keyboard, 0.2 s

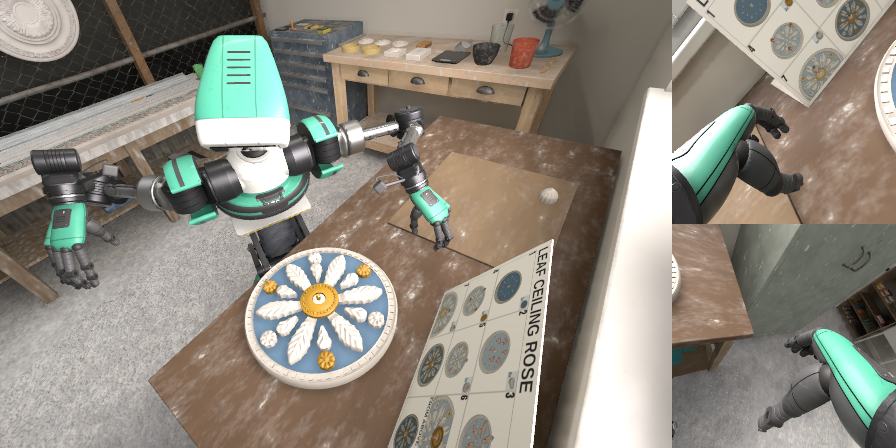R -566 465 437, 1 100 2, 10 2 -99, 96, tips 15 -12 123, 21 106 124, 4 107 126, -12 107 121, -28 104 102. L 180 596 562, 1 100 -1, -63 1 77, 60, tips 15 -10 124, 24 -85 125, 6 -84 125, -10 -40 66, -21 -39 59. Base. Camera 1486, -7 68 73, 99 10 0

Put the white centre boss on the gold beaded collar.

L> d42 w20 q5 x1
